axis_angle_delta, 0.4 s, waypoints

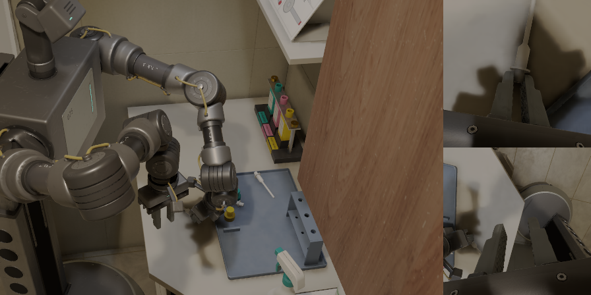R 401 -204 275, 0 0 -100, -68 -73 0, 28. L 443 43 17, -38 24 -89, 53 85 0, 11. Base. Camera 619 -1077 1327, -8 74 -67, 99 16 6

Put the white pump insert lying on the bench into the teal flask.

right position: 0.0 0.0 0.0; rotation: -0.68 -0.73 0.11 0.1
left position: 0.2 0.5 1.3; rotation: 0.50 -0.49 0.71 1.4; gripper: 0.7
base: 0.0 0.0 0.0
